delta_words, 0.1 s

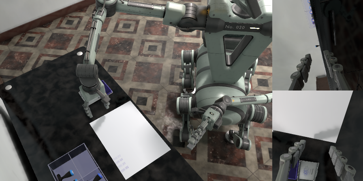R -212 870 614, -2 100 3, -83 0 -55, 66. L 169 909 467, -64 0 -76, 0 100 0, 36. Camera 920, -4 77 63, 100 6 0

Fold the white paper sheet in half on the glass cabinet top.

R down 7 near 1 open 1 L left 2 near 1 tipaway 0
